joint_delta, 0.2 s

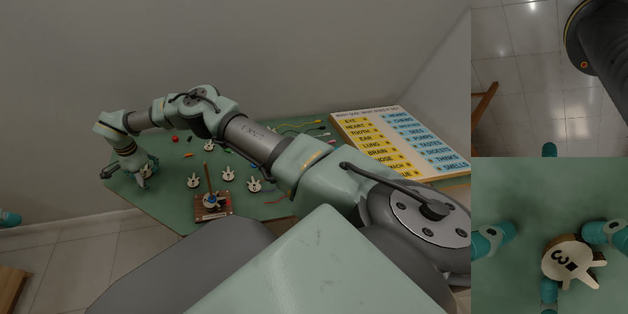R joints 84 -1 -110 51 -106 84 -141, 592 12 15, 0 1 -100, 98 -20 0, 65, tips 0 -41 144, 35 20 143, -35 20 143. L joints 125 54 -94 126 -101 120 -58, 348 242 339, 0 0 -100, 0 -100 0, 142, tips 0 82 147, 71 -41 147, -71 -41 147. Torso joints 328. Base. Head -34 50. Camera 90 -41 598, 52 -36 -77, -56 -83 0

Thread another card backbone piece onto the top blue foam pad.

R495499499496499495500482t500510492i494496494m506497494 B500500500
